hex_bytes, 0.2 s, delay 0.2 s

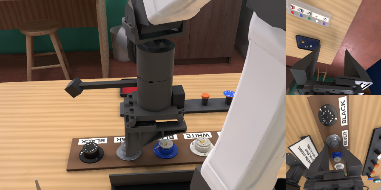R -27 364 397, -1 100 1, -8 -1 100, 38. L -532 281 446, 0 100 3, -98 0 -19, 75. Camera 1194, 0 54 84, 100 1 0

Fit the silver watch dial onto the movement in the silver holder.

7FB7F27CF8107FA8005A2800800800800800800000
